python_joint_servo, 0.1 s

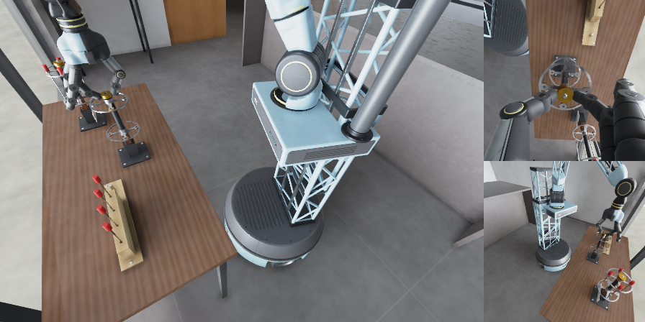R joints 36 25 35 107 163 -53 168, 665 -87 1030, 0 0 -100, 94 33 0, 26, tips 0 -25 175, 30 102 174, 0 25 178, -30 94 176. Torso joints 472. Base. Camera 396 605 1422, -18 -64 -75, -98 21 5
arm.servo_j([0.622, 0.437, 0.603, 1.866, 2.839, -0.932, 2.926])
arm.gripper.move(0.026)
arm.move_thumb(0.000, -0.025, 0.175)
arm.move_index(0.030, 0.102, 0.174)
arm.move_middle(0.000, 0.025, 0.178)
arm.move_ring(-0.030, 0.094, 0.176)
torso.move(0.472)
base.move(0.000, 0.000, 0.000)

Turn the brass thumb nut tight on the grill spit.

arm.servo_j([0.621, 0.437, 0.603, 1.865, 2.840, -0.934, 2.927])
arm.gripper.move(0.012)
arm.move_thumb(0.000, -0.021, 0.175)
arm.move_index(0.030, 0.106, 0.171)
arm.move_middle(0.000, 0.018, 0.176)
arm.move_ring(-0.030, 0.093, 0.177)
